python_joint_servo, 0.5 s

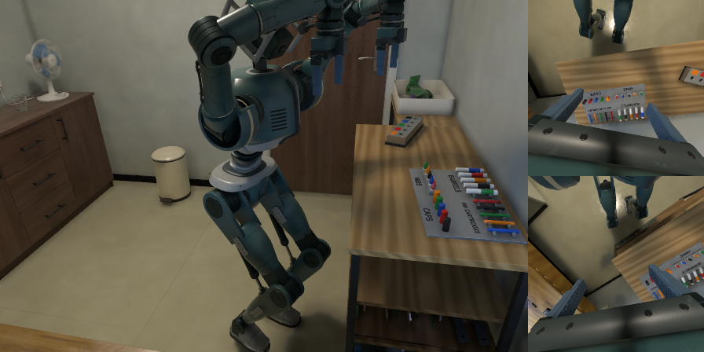R joints 155 32 -111 97 -36 101 -120, 327 -131 1239, 0 0 -100, 0 100 0, 110. L joints 154 35 -119 93 -40 101 -131, 376 178 1226, 0 0 -100, 0 100 0, 110. Torso joints 353. Base. Camera 755 -1026 1486, -52 72 -45, 82 56 -5
right.servo_j([2.701, 0.558, -1.937, 1.694, -0.620, 1.770, -2.090])
right.gripper.move(0.110)
left.servo_j([2.683, 0.603, -2.084, 1.616, -0.703, 1.763, -2.282])
left.gripper.move(0.110)
torso.move(0.353)
base.move(0.000, 0.000, 0.000)

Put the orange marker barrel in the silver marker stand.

right.servo_j([2.703, 0.556, -1.936, 1.694, -0.619, 1.770, -2.088])
left.servo_j([2.685, 0.606, -2.084, 1.619, -0.703, 1.763, -2.282])
base.move(0.029, -0.033, -0.014)
